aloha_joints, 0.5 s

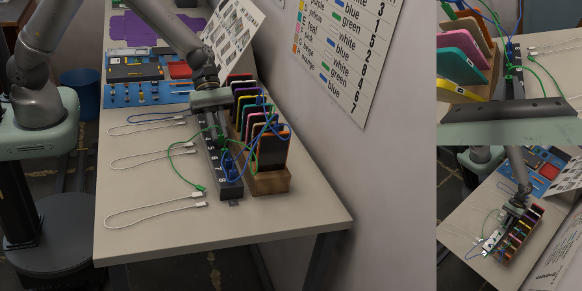R joints 22 31 0 102 -75 48 -58, 538 -368 70, 7 -80 -60, -100 -5 -6, 15. Torso joints 361. Base. Camera 335 -1148 621, 20 78 -59, 97 -22 4
[0.381, 0.536, 0.006, 1.777, -1.305, 0.837, -1.016, 0.14, 0.361, 0.000, 0.000, 0.000]

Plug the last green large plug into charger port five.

[0.373, 0.566, -0.003, 1.784, -1.328, 0.823, -0.969, 0.00, 0.361, 0.000, 0.000, 0.000]
